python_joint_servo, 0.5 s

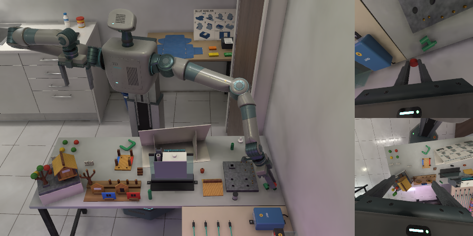R joints 129 34 -88 114 -51 97 -96, 424 -120 585, 0 0 -100, 0 100 0, 128. L joints 59 83 -90 67 -116 55 -89, 417 913 106, 0 50 -86, -100 1 0, 28. Torso joints 810. Base. Camera 1633 743 1491, -74 -22 -63, -26 96 -2
right.servo_j([2.247, 0.589, -1.532, 1.998, -0.882, 1.696, -1.674])
right.gripper.move(0.128)
left.servo_j([1.022, 1.442, -1.577, 1.171, -2.030, 0.954, -1.547])
left.gripper.move(0.028)
torso.move(0.810)
base.move(0.000, 0.000, 0.000)

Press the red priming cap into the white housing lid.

left.servo_j([1.051, 1.482, -1.553, 1.260, -2.056, 1.024, -1.523])
left.gripper.move(0.000)
